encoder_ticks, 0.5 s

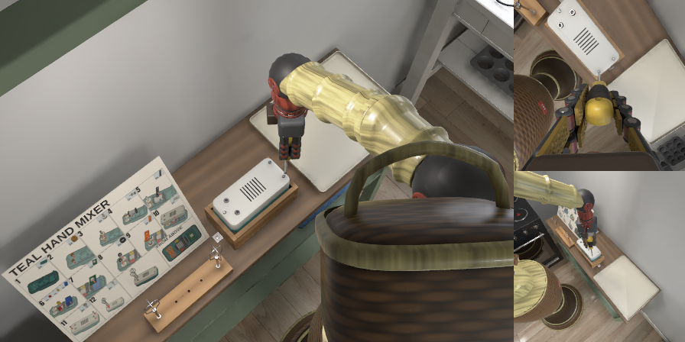R joints -12 -6 28 104 -2 54 -60, 481 88 313, 0 -3 -100, 96 -29 1, 30. Torso joints 315. Base. Camera -38 339 1439, 39 -13 -91, -33 -94 -1
1913,1977,2365,3235,2026,2664,1364,30,315,0,0,2048

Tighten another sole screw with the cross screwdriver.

1913,1971,2365,3243,2030,2645,717,21,315,0,0,2048
